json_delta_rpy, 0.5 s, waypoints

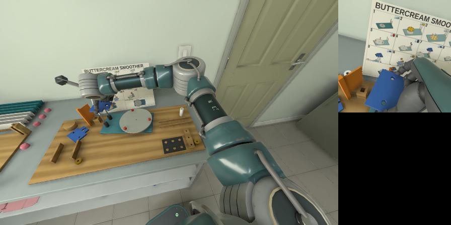R 666 59 163, 18 34 -92, 89 -47 1, 54, tips 15 0 125, 15 93 126, 6 45 63, -10 43 56, -22 42 51. Base. Head -29 46. Camera 125 -41 548, 61 -33 -72, -48 -88 0

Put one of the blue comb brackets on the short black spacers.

{"arm": {"position": {"x": 0.8, "y": 1.6, "z": -13.0}, "rotation": {"roll": -0.3, "pitch": -0.1, "yaw": 0.8}, "grip": 0.40, "thumb": {"thumb_x": 0.7, "thumb_y": 22.6, "thumb_z": -0.1}, "index": {"index_x": 0.7, "index_y": -22.7, "index_z": -0.2}, "middle": {"middle_x": 0.0, "middle_y": 0.0, "middle_z": -0.1}, "ring": {"ring_x": 0.2, "ring_y": -0.5, "ring_z": 0.1}, "little": {"little_x": 0.7, "little_y": -0.9, "little_z": 0.7}}, "base": {"forward": -0.2, "left": 0.6, "turn_left": 0.0}, "head": {"pan": 0.1, "tilt": 0.0}}
